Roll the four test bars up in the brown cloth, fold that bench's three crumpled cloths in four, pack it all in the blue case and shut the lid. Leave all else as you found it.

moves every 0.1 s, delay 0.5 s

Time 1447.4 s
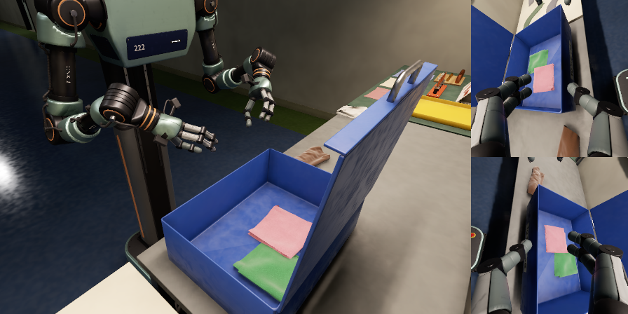C533 R480596414575561523562444445056t500463646i512537647m488536647e375593438 L518595457488562422437556554056t500537645i512464646m488464646e479594558

B495549500
R500499502 B495553500
B494556500
B493558500
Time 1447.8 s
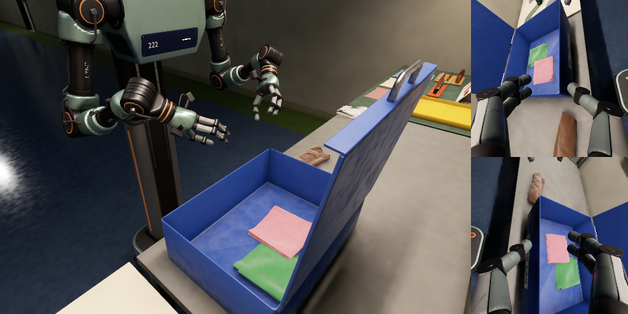C533 R488596426575561523562444445056t500463646i512537647m488536647e383593450 L526595470488562422437556554056t500537645i512464646m488464646e487594570

B493560499
B493563499
B493567500
B492570500
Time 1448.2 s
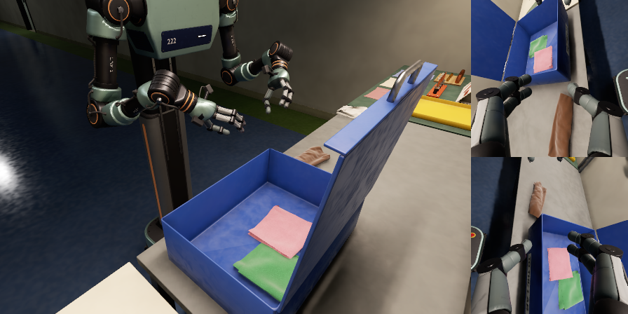C533 R501596444575561523562444445056t500463646i512537647m488536647e396593468 L539595488488562422437556554056t500537645i512464646m488464646e500594588

B492571500
B491574500
B491574500
B491577500
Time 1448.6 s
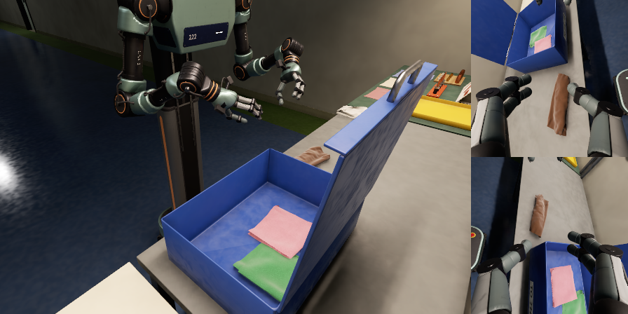C533 R516596466575561523562444445056t500463646i512537647m488536647e411593490 L554595509488562422438556554056t500537645i512464646m488464646e515594610

B492577500
B492579500
B491577500
B491578500
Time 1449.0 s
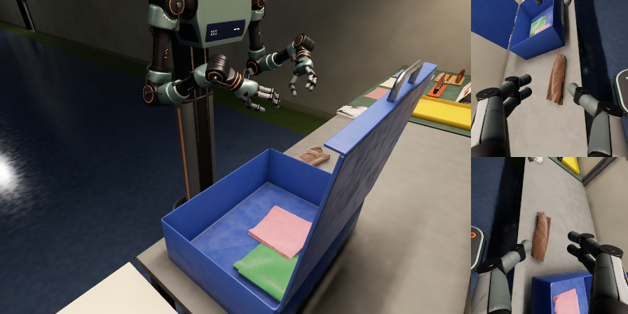C533 R533596491575561523562444445056t500463646i512537647m488536647e428593516 L572595535488562422438556554056t500537645i512464646m488464646e533594636

B491577499
B492577499
B492575500
B492575500
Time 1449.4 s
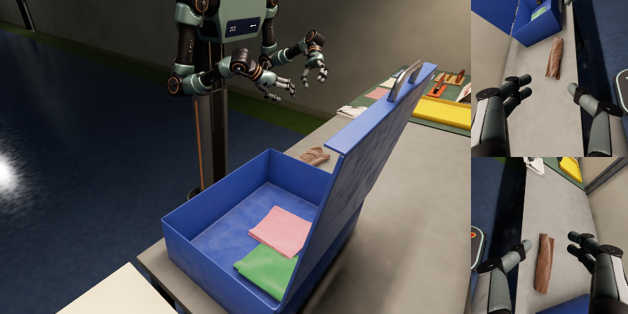C533 R552596518575562523562444445056t500463646i512537647m488536647e447593543 L591596562488562422437556554056t500537645i512464646m488464646e552594662

B491573500
B492572500
B492570500
B492569500
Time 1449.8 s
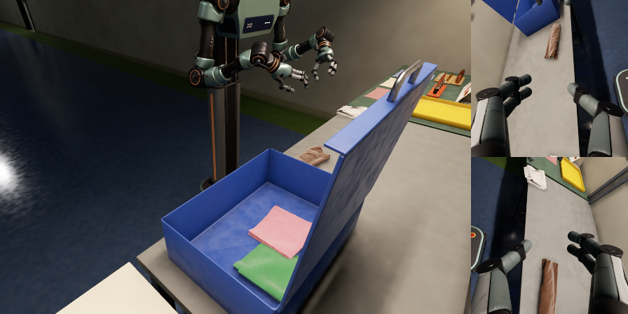C533 R571595545575561523562444445056t500463646i512537647m488536647e466593569 L609595589488562422438556554056t500537645i512464646m488464646e570594689

B492565500
B493563500
B494560500
B494556500
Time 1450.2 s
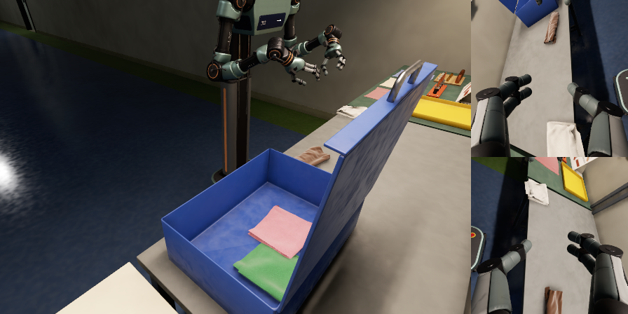C533 R588595570575561523562444445056t500463646i512537647m488536647e483593594 L627595614488562422438556554056t500537645i512464646m488464646e588594714

B494552500
B494549499
B495546499
B496541500
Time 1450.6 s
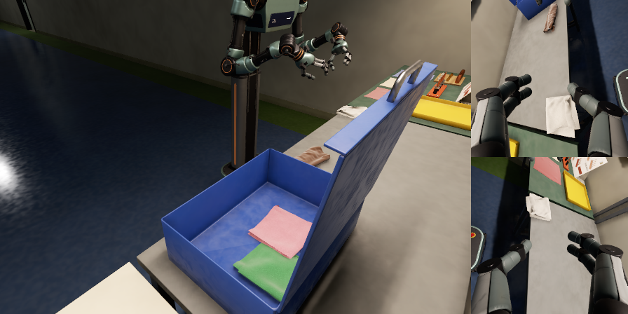C533 R604596592575562523562444445056t500463646i512537647m488536647e498593617 L642595636488562422438556554056t500537645i512464646m488464646e603594736

B496537500
B496533500
B496529500
B497524500
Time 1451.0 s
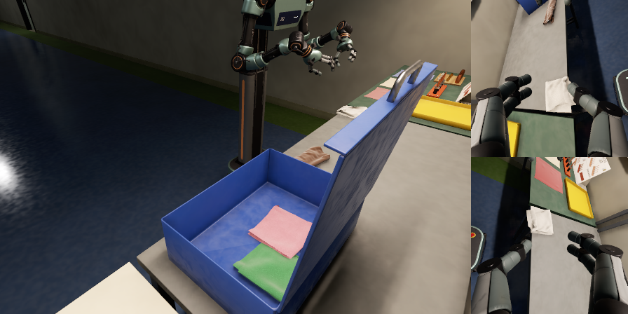C533 R616595609575562523562444445056t500463646i512537647m488536647e510593634 L654595653488562422438556554056t500537645i512464646m488464646e615594754

B498520500
B499515500
B499510500
B499505500
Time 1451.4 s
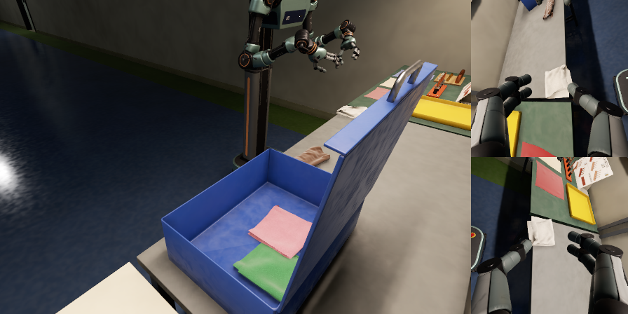C533 R624596621575562523562444445056t500463646i512537647m488536647e519593646 L662596665487562422438556554056t500537645i512464646m488464646e623594765

hold
hold
hold
hold
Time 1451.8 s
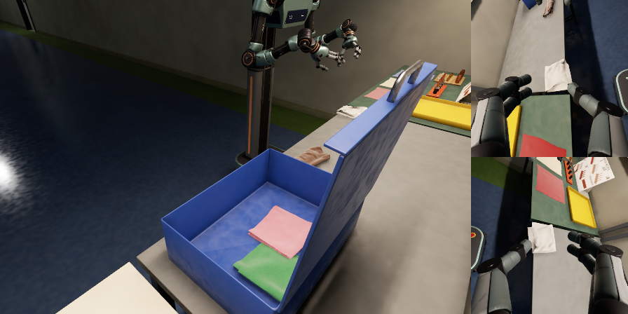C533 R628596627575562523562444445056t500463646i512537647m488536647e523593651 L666596671487562422438556554056t500537645i512464646m488464646e627594771

hold
R502513500497500498500 L499514497498500497500
R503528499495500495500 L498528492496499494500
R503536498494500493500 L496535489494499493500
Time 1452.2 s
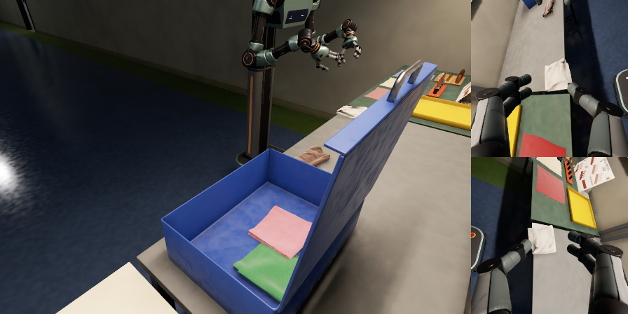C533 R628596627575561523562444445056t500463646i512537647m488536647e523593652 L666595671488562422438556554056t500537645i512464646m488464646e628594771

R503535497494500493500 L496534489494499493500
R504534498494500494500 L497534489495499493500
R505534498493500494500 L498534490495498493500
R506535498493501494500 L498535490495498493500
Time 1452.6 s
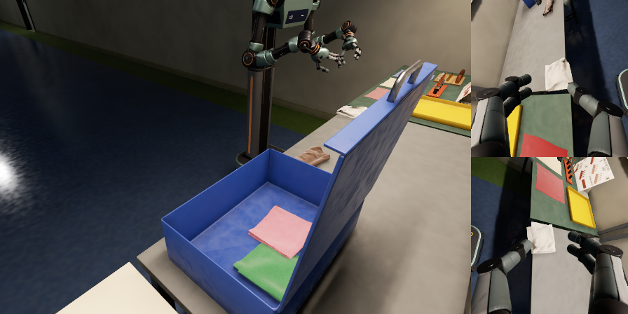C533 R629601626577560521561440447056t500463646i512537647m488536647e522594656 L666601669490560421440560553056t500537645i512464646m488464646e621595770

R505535498493501494500 L498535490495499493500
R504533498494500494500 L498534490495499493500
R504534498494500494500 L498534490494499493500
R504534498494500494500 L497535489494499493500
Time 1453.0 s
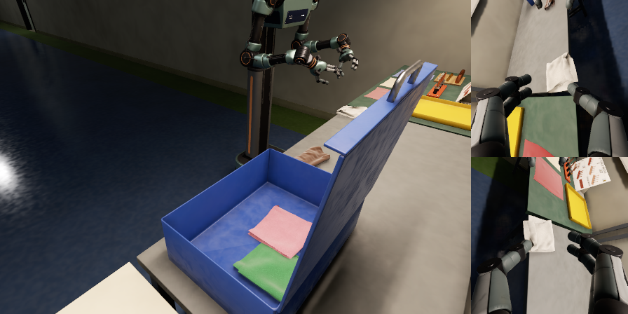C533 R631616625583554516554430453056t500463646i512537647m488536647e520594664 L665616664497554416445570547056t500537645i512464646m488464646e609595766

R504533498494500494500 L498533490495499493500
R503519498496500496500 L499519495
R501506500 L499506499499499498500
hold
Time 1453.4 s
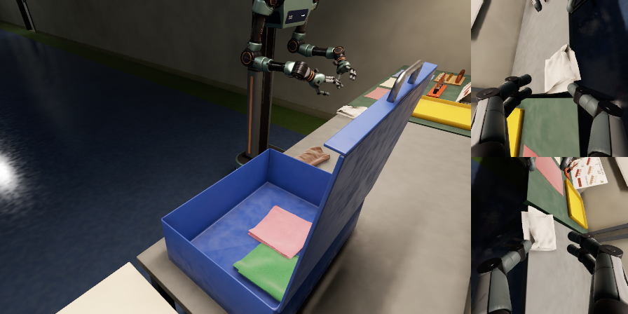C533 R633631624587547511548422460056t500463646i512537647m488536647e522594668 L665631659503547412452578540056t500537645i512464646m488464646e603595762

hold
hold
hold
R501499499 L500500500
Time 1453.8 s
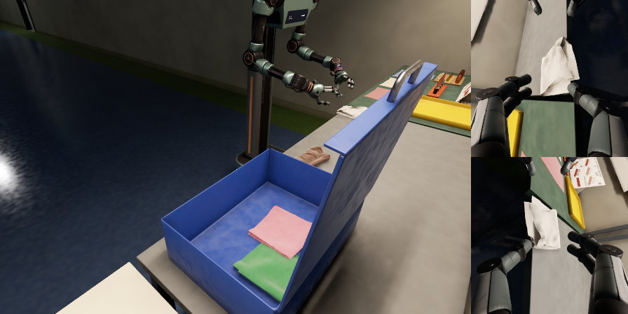C533 R635640623590543509543417464056t500463646i512537647m488536647e524595668 L665640656507543410457583536056t500537645i512464646m488464646e602595760

R501499499 L501500499
hold
hold
hold
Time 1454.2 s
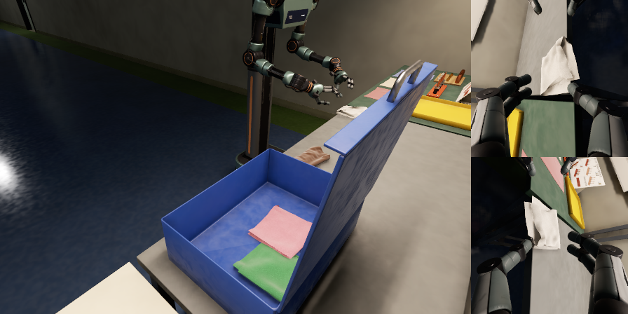C533 R635640623590543509543417464056t500463646i512537647m488536647e524595669 L664640656508543410457583536056t500537645i512464646m488464646e602595760

R501508504496501497500 L496508501497500496500
R502518508493502493500 L494517502494500493500
R502523511492502492500 L493523503493500491500
R502522510492502492500 L494522502493499491500
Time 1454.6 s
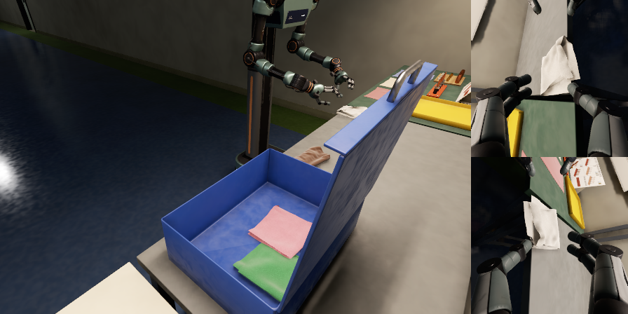C533 R635640622590543509543417464056t500463646i512537647m488536647e525595668 L665640656508543410457583536056t500537645i512464646m488464646e603595759

R503522509492502492500 L494522501493499491500
R503522509491502492500 L494522501493499491500
R504518507492502493500 L496519499493500491500
R506517505493502493500 L498517497494500492500
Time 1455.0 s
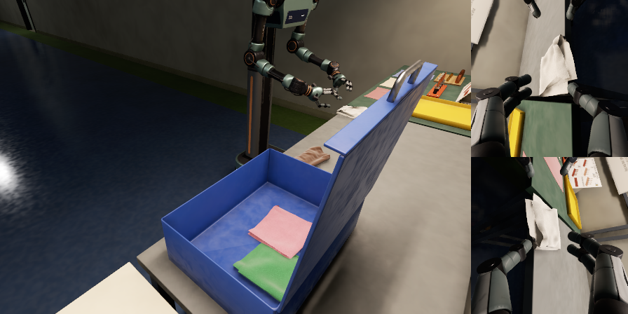C533 R636646625593536504536412470056t500463646i512537647m488536647e527595671 L663646656511536407464588530056t500537645i512464646m488464646e602595759

R508514504493501493500 L499515496494500493500
R507512502494501494500 L501513495495500494500
R507507499496501496500 L504509494497500496500
R507503496 L507505493499500498500
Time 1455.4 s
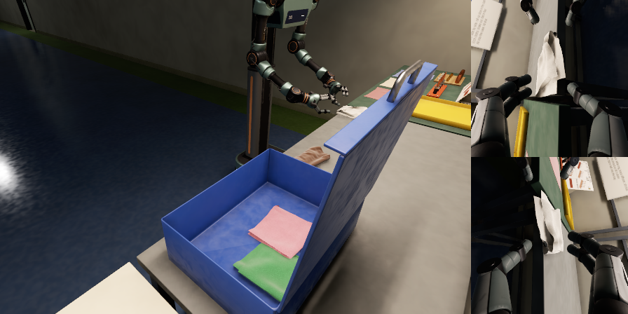C533 R638655628597526498525405479056t500463646i512537647m488536647e531595673 L661655656516525404475595520056t500537645i512464646m488464646e605595757

R506500495 L508503492
R505499495 L509502492
R506499494 L509502492
R506499494 L509502492
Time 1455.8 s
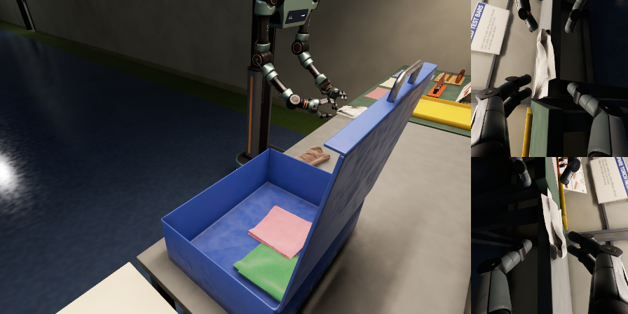C533 R641660628598517494516402486056t500463646i512537647m488536647e538596669 L662660654517517403483598514056t500537645i512464646m488464646e611596751

R506499494 L508502492
R506499494 L507502492
L505501495
hold
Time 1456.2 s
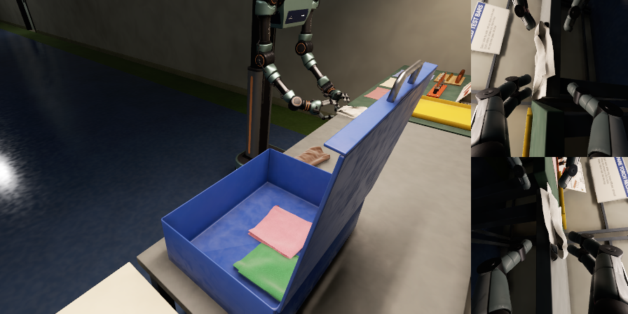C533 R644660626598517494516402487056t500463646i512537647m488536647e541596667 L666662650517516403484598513056t500537645i512464646m488464646e616596747

hold
hold
hold
hold
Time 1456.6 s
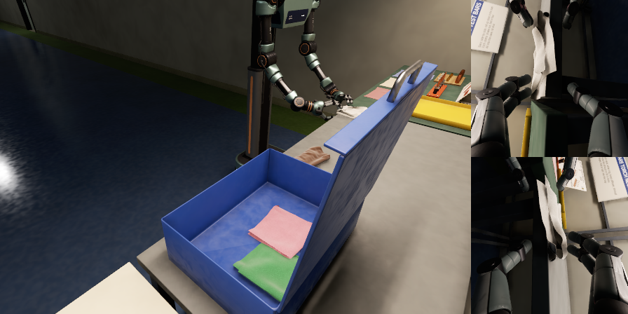C533 R646660623598517494516402487056t500463646i512537647m488536647e544596664 L669663647517516403484598513056t500537645i512464646m488464646e621595743

L500501500
L500503499
L501504499
L501504499
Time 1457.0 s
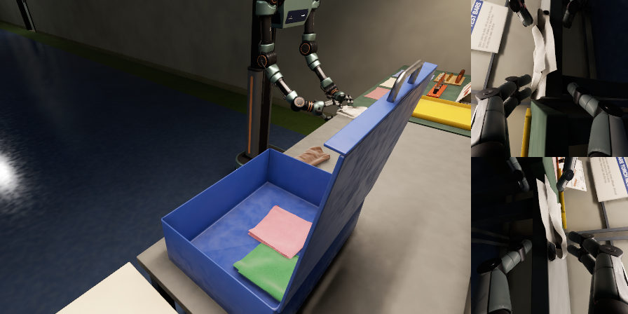C533 R646660623598517494516402487056t500463646i512537647m488536647e544596664 L669663647517516403484598514056t500537645i512464646m488464646e621595743

L500504500
L500504501
L500503501
L499503501
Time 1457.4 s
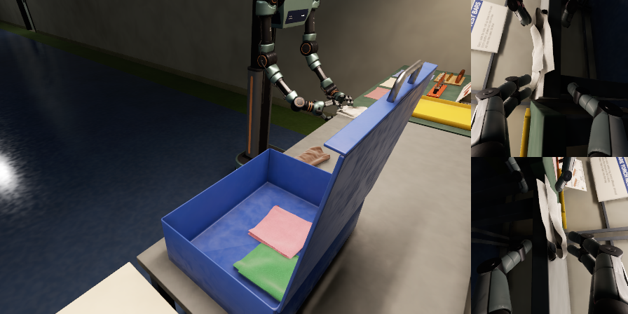C533 R646660623598517494516402487056t500463646i512537647m488536647e544596664 L669664646517516403484598513056t500537645i512464646m488464646e623595741

L498502501
L498501501
L497500502
L497499503
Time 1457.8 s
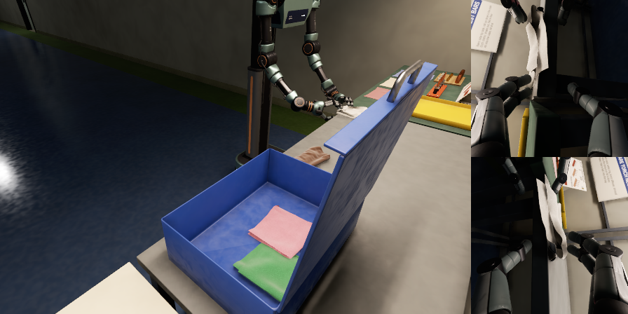C533 R646660623598517494516402487056t500463646i512537647m488536647e544596664 L670666646517516403484598513056t500537645i512464646m488464646e626594739

L496499504
L496499504
L496499504
L497499504
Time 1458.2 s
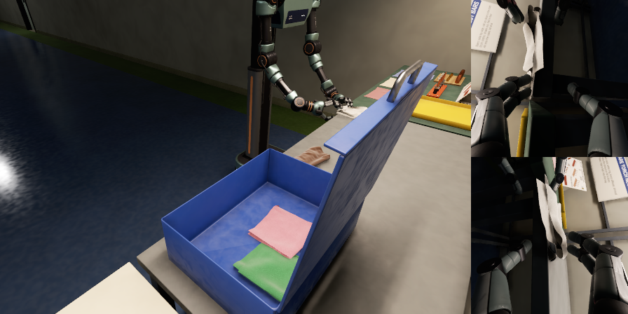C533 R646660623598517494516402487056t500463646i512537647m488536647e544596664 L669667646517516403484598514056t500537645i512464646m488464646e626594739

L497498503
L498497503
L498496502
L499495501
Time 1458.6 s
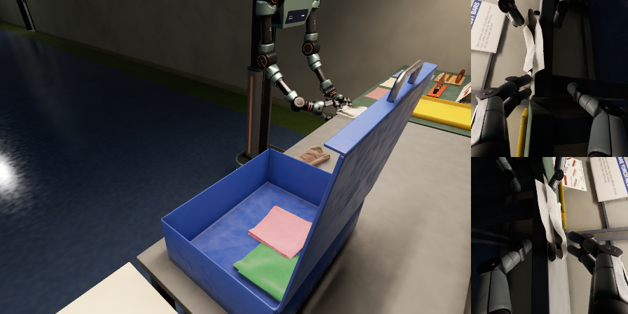C533 R646660623598517494516402487056t500463646i512537647m488536647e544596664 L668667648517516403484598514056t500537645i512464646m488464646e624595740

L499493501
L499493501
hold
hold
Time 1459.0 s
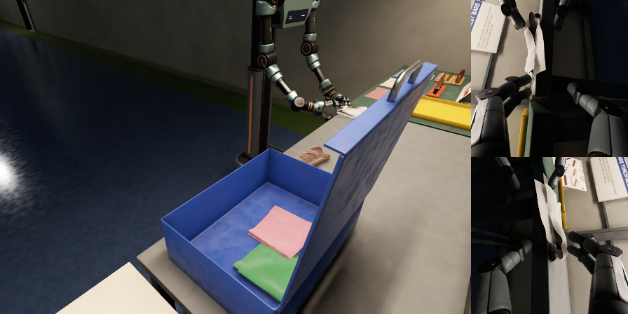C533 R646660623598517494516402487056t500463646i512537647m488536647e544596664 L667667649517517403484598514056t500537645i512464646m488464646e622595742

hold
L498496499
L496494498
L495493497
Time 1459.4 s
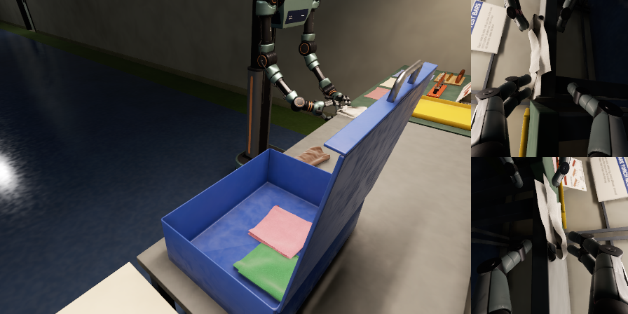C533 R646660623598517494516402487056t500463646i512537647m488536647e544596664 L667665649517516403484598514056t500537645i512464646m488464646e620595744

L495494496
L494496494
L492498491
L491499490
L491499490
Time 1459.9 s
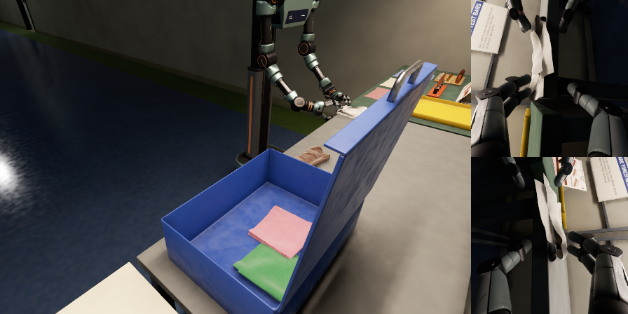C533 R646660623598517494516402487056t500463646i512537647m488536647e544596664 L666663648517517403484598514056t500537645i512464646m488464646e618596745

L491499490
L492499491
L495501495
L497503498
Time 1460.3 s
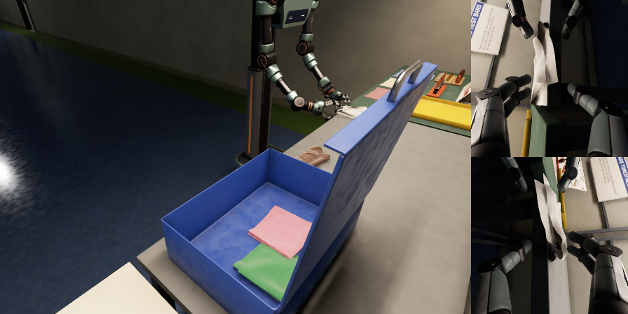C533 R646660623598517494516402487056t500463646i512537647m488536647e544596664 L663662645517516403484598514056t500537645i512464646m488464646e616595743

L499504499
L499504500
L500504500
L499505500
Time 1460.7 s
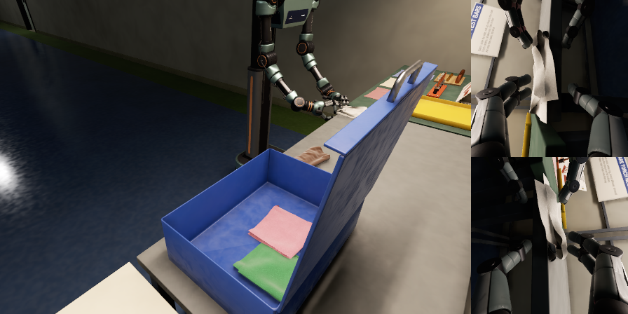C533 R646660623598517494516402487056t500463646i512537647m488536647e544596664 L660662641518516403484598514056t500537645i512464646m488464646e615595740

L499505500
L500504501
L500503502
L501501502m500501500
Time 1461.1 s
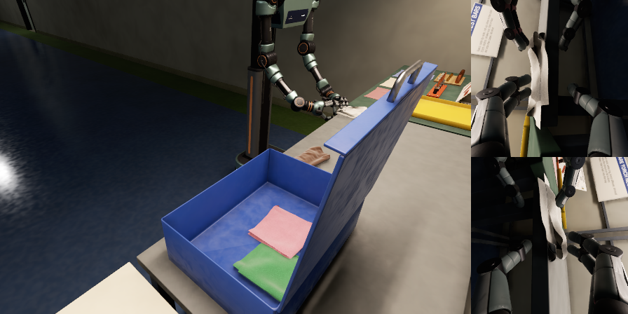C533 R646660623598517494516402487056t500463646i512537647m488536647e544596664 L660664640517516403484598513056t500537645i512464646m488463646e618594738

L502500503
L502499504
L502499505
L502499505
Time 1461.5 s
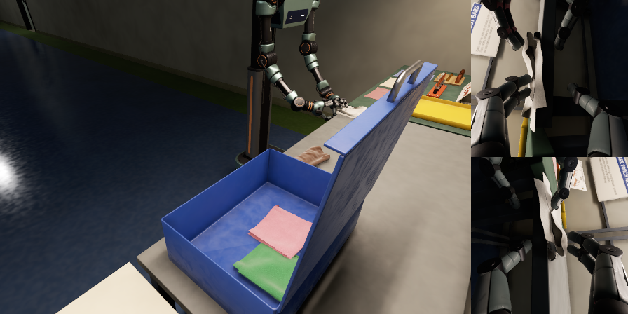C533 R646660623598517494516402487056t500463646i512537647m488536647e544596664 L660666640518516403484598514057t500537645i512464646m488463646e620594736

L502499504m500502500
L502500504
L502499504
L502499504
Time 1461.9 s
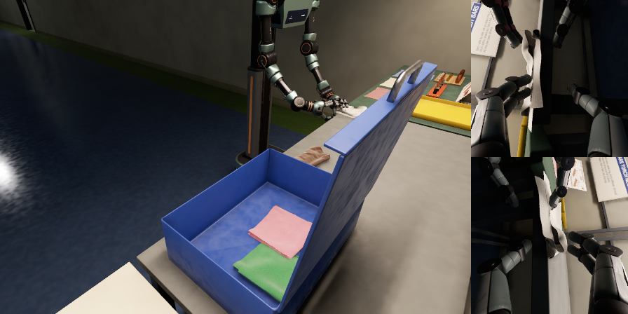C533 R646660623598517494516402487056t500463646i512537647m488536647e544596664 L660667641517516403484598514057t500537645i512464646m488463646e621594737

L502499505
L502499505m500502500
hold
hold
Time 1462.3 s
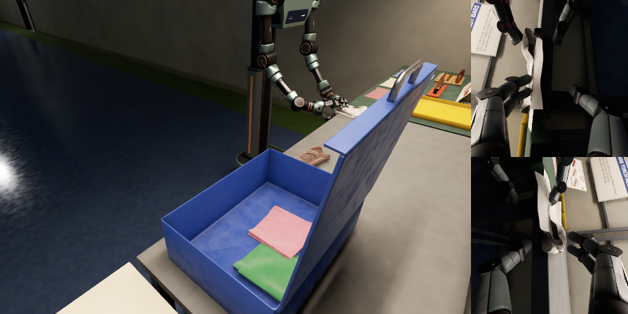C533 R646660623598517494516402487056t500463646i512537647m488536647e544596664 L662667643517516403484598514057t500537645i512464646m488463646e621594738

hold
R502498502
R504498504 Lm500503500
R505497505
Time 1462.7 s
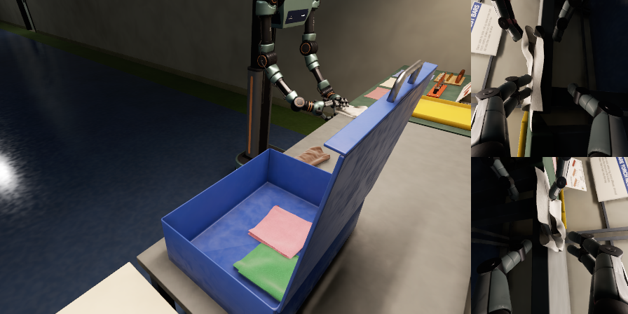C533 R646660623598517494516402487056t500463646i512537647m488536647e544596664 L663667644517516403484598514056t500537645i512464646m488464646e621595739

R504497505
R504497505
R504497504
R502495502
R501494501
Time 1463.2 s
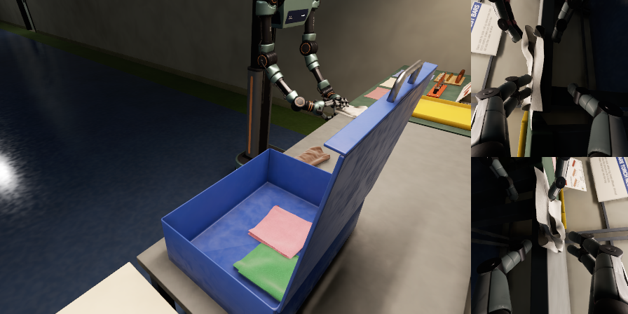C533 R647660624598517494516402487056t500463646i512537647m488536647e544596665 L663667644517516403484598514056t500537645i512464646m488464647e621595739

R500494501 Lm500502500
R500494501
R500493501
R499493501
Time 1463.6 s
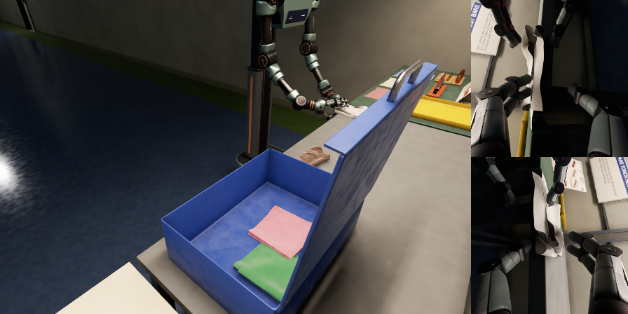C533 R649659626598517494516402487056t500463646i512537647m488536647e545596667 L663667644517516403484598514056t500537645i512464646m488464647e621595739

R499493500
R499493500
R499494501
R499494501
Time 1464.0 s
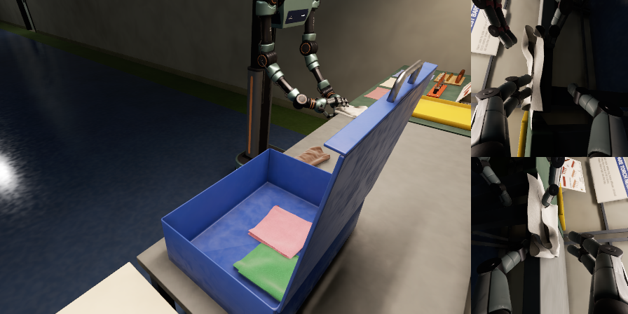C533 R650656626598517494516402487056t500463646i512537647m488536647e544596668 L663667644517516403484598514056t500537645i512464646m488464647e621595739

R500494501
R500493500
R500493501
R499494501
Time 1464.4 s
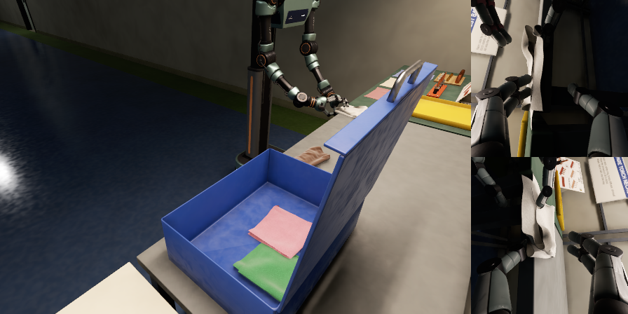C533 R649654626598517494516402487056t500463646i512537647m488536647e542596669 L663667644517516403484598514056t500537645i512464646m488464647e621595739

R499495501
hold
hold
hold
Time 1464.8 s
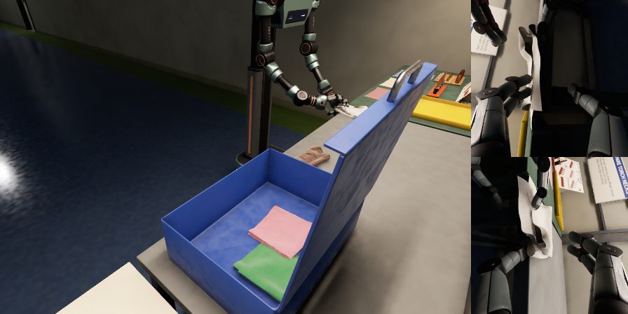C533 R649651626598517494516402487056t500463646i512537647m488536647e541596671 L663667644517516403484598514056t500537645i512464646m488464647e621595739

R500500500t500505500i500495500m500495500
R499501501
R499502501t500505500i500495500m500495500
R498503501t500505500i500495500m500495500
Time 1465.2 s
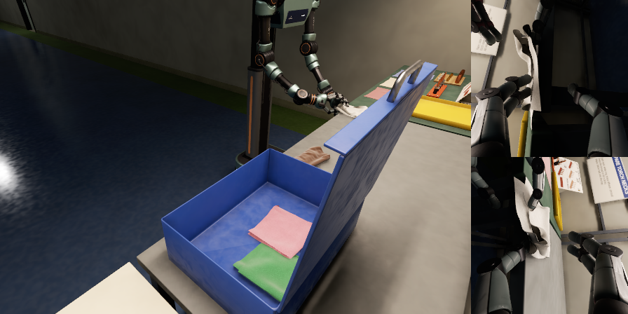C533 R649650626598517494516402487056t500463646i512537647m488536647e541596671 L663667644517516403484598514056t500537645i512464646m488464647e621595739

R499502501t500506500i500495500m500495500
R498502501t500506500i500495500m500495500
R499502501t500506500i500495500m500495500 Lm500503499
R499503501t500506500i500495500m500495500
R499503501t500506500i500495500m500495500
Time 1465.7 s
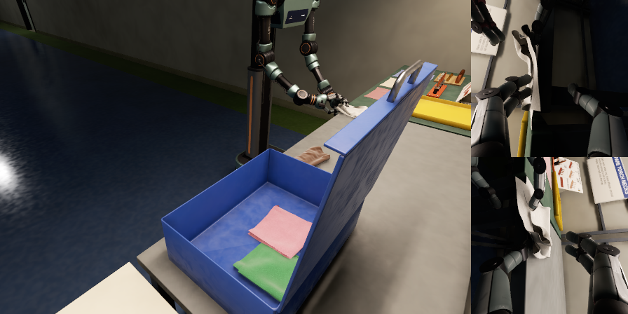C533 R649651626598517494516402487047t500468646i512532647m488532647e541596671 L663667644517516403484598514056t500537645i512464646m488464647e621595739

R498502501t500506500i500495500m500495500
R498502501t500506500i500495500m500495500
R499502501t500506500i500495500m500495500
R499502501t500506500i500495500m500495500 Lm500502500
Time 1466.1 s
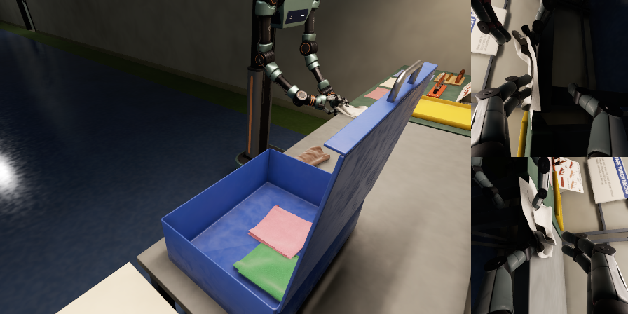C533 R649652626598517494516402487034t500475646i512526647m488526647e541596670 L663667644517516403484598514056t500537645i512464646m488464647e621595739

R499502501t500506500i500495500m500495500
R499503501t500506500i500495500m500495500
R499502501t500506500i500495500m500495500
R498502501t500506500i500495500m500495500
